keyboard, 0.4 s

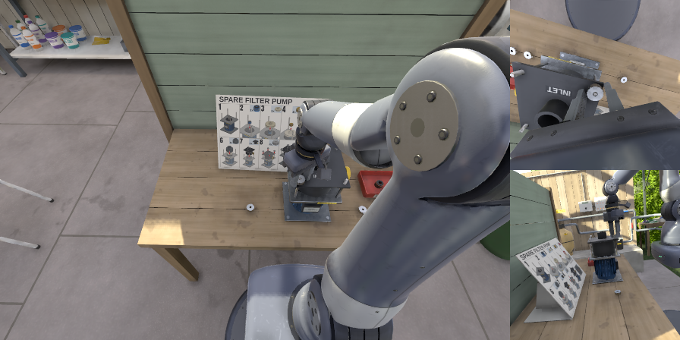R 129 546 364, 0 100 -1, -86 -1 -51, 36. Base. Camera 799, 0 81 59, 100 0 0

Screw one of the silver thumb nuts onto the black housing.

> w1 q50 j1
